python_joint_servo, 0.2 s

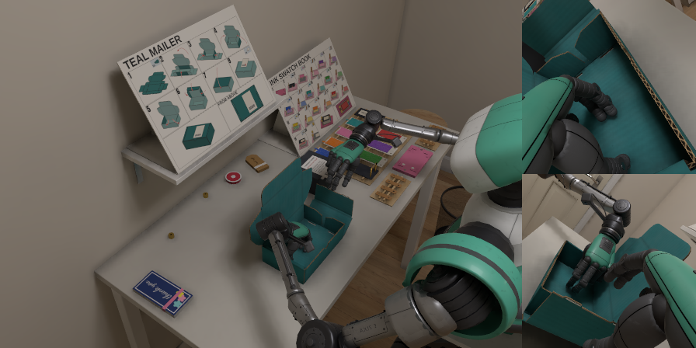R joints 44 54 -38 91 125 -69 -75, 481 -159 136, 3 49 -87, 5 87 49, 72, tips 15 3 124, 24 90 125, 6 90 125, -10 40 66, -22 39 60. L joints 45 28 -45 88 75 -76 -54, 483 52 17, 1 0 -100, 0 100 0, 47, tips 15 -16 124, 24 -77 125, 6 -79 125, -10 -40 66, -21 -39 60. Torso joints 255. Base. Camera -13 855 1112, 47 -60 -64, -80 -60 -1
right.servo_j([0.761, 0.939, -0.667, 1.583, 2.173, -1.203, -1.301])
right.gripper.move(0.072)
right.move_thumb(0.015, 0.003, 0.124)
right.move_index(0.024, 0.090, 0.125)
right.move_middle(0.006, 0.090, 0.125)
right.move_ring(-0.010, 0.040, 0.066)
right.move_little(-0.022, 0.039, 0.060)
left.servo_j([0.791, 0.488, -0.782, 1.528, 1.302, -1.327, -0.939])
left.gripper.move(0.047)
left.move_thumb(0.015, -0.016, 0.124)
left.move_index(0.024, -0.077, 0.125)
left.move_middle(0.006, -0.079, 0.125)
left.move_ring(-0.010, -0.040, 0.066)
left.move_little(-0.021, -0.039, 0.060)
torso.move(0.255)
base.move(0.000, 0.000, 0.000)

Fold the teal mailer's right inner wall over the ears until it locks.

right.servo_j([0.692, 0.971, -0.618, 1.579, 2.228, -1.172, -1.343])
right.gripper.move(0.051)
right.move_thumb(0.015, 0.017, 0.124)
right.move_index(0.024, 0.078, 0.125)
right.move_middle(0.006, 0.078, 0.125)
right.move_ring(-0.010, 0.040, 0.067)
right.move_little(-0.021, 0.039, 0.059)
left.servo_j([0.782, 0.482, -0.791, 1.502, 1.295, -1.316, -0.956])
left.gripper.move(0.032)
left.move_thumb(0.014, -0.022, 0.123)
left.move_index(0.024, -0.080, 0.126)
left.move_middle(0.006, -0.077, 0.125)
